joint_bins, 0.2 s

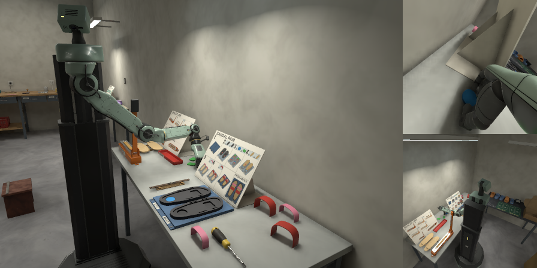R joints -96 41 49 -36 -100 102, 136 629 -2, 0 -1 -100, 99 -17 0, 24, tips 22 26 129, 22 85 130, 8 53 89, -13 48 79. Torso joints 632. Base. Camera 1456 -144 644, -84 48 -26, 50 87 1

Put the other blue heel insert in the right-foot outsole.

128 128 128 128 128 128 18 128 129 128 128 127 128 128 128 126 128 128 126 128 128 128 128
